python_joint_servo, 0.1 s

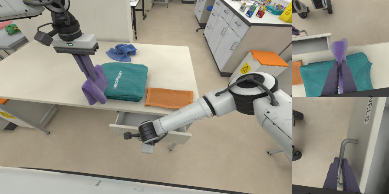R joints 78 2 -125 100 -123 63 25, 343 12 734, 19 0 -98, 98 -2 19, 11. L joints 112 49 -107 95 -76 89 -137, 486 271 1042, 0 0 -100, 1 100 0, 10. Torso joints 402. Base. Head 6 52. Camera 146 8 1364, 62 6 -78, 10 -100 0
right.servo_j([1.360, 0.030, -2.180, 1.742, -2.143, 1.094, 0.429])
right.gripper.move(0.011)
left.servo_j([1.952, 0.858, -1.865, 1.654, -1.326, 1.551, -2.395])
left.gripper.move(0.010)
torso.move(0.402)
base.move(0.000, 0.000, 0.000)
head.move(0.099, 0.901)

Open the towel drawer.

right.servo_j([1.347, 0.022, -2.181, 1.784, -2.149, 1.117, 0.471])
right.gripper.move(0.000)
left.servo_j([1.953, 0.860, -1.864, 1.657, -1.326, 1.551, -2.390])
left.gripper.move(0.006)
